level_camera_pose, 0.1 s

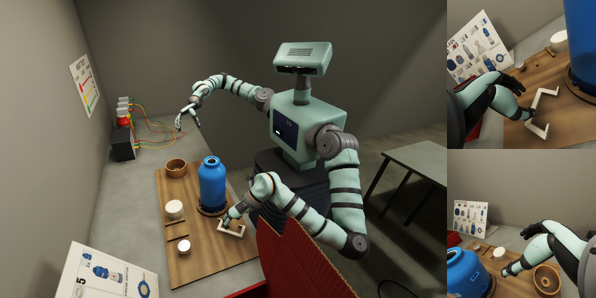R -148 399 800, 25 67 -70, -94 -1 -34, 73, tips 12 -4 105, 18 82 105, 4 82 105. L 38 621 477, -12 98 18, 83 0 56, 38, tips 13 -14 105, 18 -64 105, 3 -65 105. Base. Camera 707, 0 54 84, 100 -1 0
R463600450525567430406499466073t500500500i500500500m500500500 L510655369488598518583500556038t500500500i500500500m500500500 B500500500

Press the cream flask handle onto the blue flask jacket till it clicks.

Rt500499500m500501500 L512655370495599516596500530038t500500499i500501500
